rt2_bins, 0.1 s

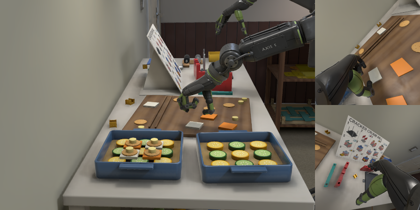R 420 71 1117, 0 0 -100, 100 0 0, 96, tips 15 -12 123, 21 106 124, 4 106 125, -13 107 122, -28 104 102. L 356 608 938, 3 -1 -100, -99 -10 -3, 27, tips 16 -18 107, 16 -76 108, 6 -43 72, -10 -40 64, -21 -39 58. Base. Camera -110 1729 1367, 45 -84 -31, -88 -47 -2

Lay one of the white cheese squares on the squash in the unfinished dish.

0 128 128 128 128 128 128 0 128 128 128 128 128 128 128 128 128 128 128 128 128 128 128 128 128 125 128 128 128 175 128 128 128 128 128 128 128 128 128 128 128 128 128 128 128 128 128 128
